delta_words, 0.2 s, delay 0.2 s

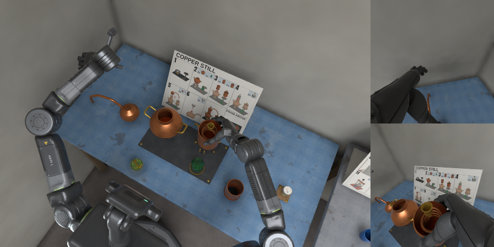R 99 1051 465, -69 71 12, 26 8 96, 86, tips 15 -4 125, 21 95 125, 4 98 125, -12 95 122, -27 88 109. L -334 989 744, 14 92 36, 96 -4 -28, 96, tips 15 36 107, 21 -130 107, 4 -130 108, -13 -131 104, -30 -124 85. Base. Camera 1294, 0 90 43, 100 0 0

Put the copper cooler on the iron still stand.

R right 1 down 33 tipaway 0 close 15t501542500i499473499m500481499r501494500 L right 0t500500500i500500500m500500500r500500500l500499499 B500500500
